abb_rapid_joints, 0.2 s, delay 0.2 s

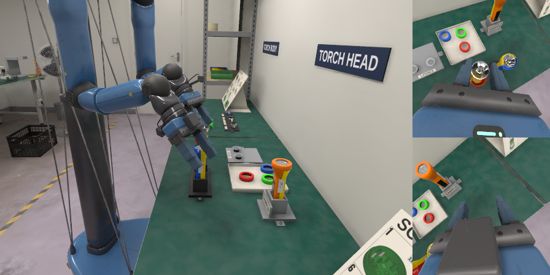R joints 14 -6 113 1 -65 -1, 529 -327 219, 65 -16 -74, -23 -97 0, 66. L joints -44 -7 114 -19 -69 -154, 447 -47 224, 65 -21 -73, -32 -95 -1, 41. Torso joints 828. Base. Camera 702 -914 511, -26 90 -36, 96 28 2
T_ROB_R: MoveAbsJ [14.1,-6.0,113.1,0.5,-65.1,-0.6], vmax, fine, tool0;
T_ROB_R: g_MoveTo 66.1;
T_ROB_L: MoveAbsJ [-44.2,-6.6,113.9,-18.9,-68.5,-153.6], vmax, fine, tool0;
T_ROB_L: g_MoveTo 41.3;
Set_torso [828.3];
Set_base [0.0,0.0,0.0];

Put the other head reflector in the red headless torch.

T_ROB_R: MoveAbsJ [14.2,-6.1,113.2,0.5,-65.1,-0.7], vmax, fine, tool0;
T_ROB_L: MoveAbsJ [-44.3,-7.9,114.2,-18.4,-67.0,-153.7], vmax, fine, tool0;
T_ROB_L: g_MoveTo 38.6;
Set_base [-0.2,-0.1,0.0];
